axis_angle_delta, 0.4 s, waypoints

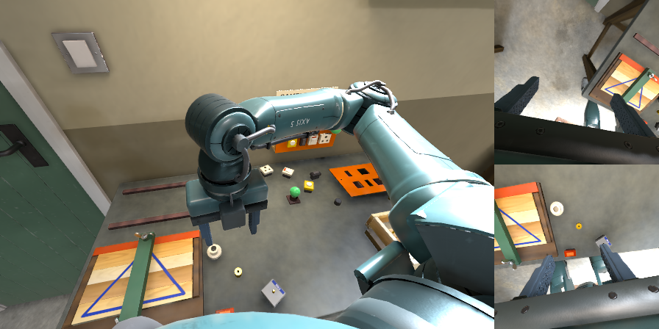R 286 -107 196, 0 0 -100, -21 -98 0, 70. L 458 349 288, 0 0 -100, 0 -100 0, 110. Base. Head -28 39. Camera 105 -41 506, 68 -37 -63, -48 -88 0

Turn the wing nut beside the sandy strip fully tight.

done
